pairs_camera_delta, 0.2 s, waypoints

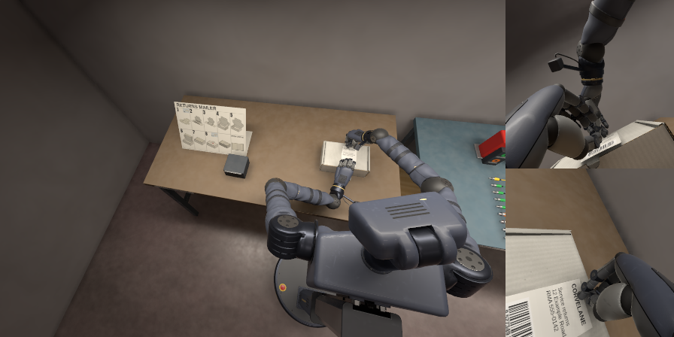R 527 -124 1232, 11 47 88, -50 -74 46, 0, tips 14 53 117, 24 44 123, 3 44 123, -13 51 121, -28 53 109. L 502 -17 1148, 52 -51 69, -5 78 62, 16, tips 15 -31 124, 21 -63 125, 3 -63 125, -12 -63 121, -28 -65 109. Base. Camera 2022, -10 -45 -89

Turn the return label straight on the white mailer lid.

R: position x=+2 y=+5 z=+6 rotation rx=-0.5 ry=+0.3 rz=-0.1 thumb thumb_x=-6 thumb_y=-10 thumb_z=+3 index index_x=+3 index_y=+8 index_z=+3 middle middle_x=-1 middle_y=+6 middle_z=+3 ring ring_x=+0 ring_y=+0 ring_z=+0 little little_x=+0 little_y=+0 little_z=+0 | L: position x=-2 y=-7 z=+4 rotation rx=-3.7 ry=-1.3 rz=-0.3 grip=+1 thumb thumb_x=+0 thumb_y=+0 thumb_z=+0 index index_x=+0 index_y=+1 index_z=+0 middle middle_x=+0 middle_y=+0 middle_z=+0 ring ring_x=+0 ring_y=+1 ring_z=+0 little little_x=+0 little_y=+0 little_z=+0 | base forward=+0 left=+0 turn_left=+0.0
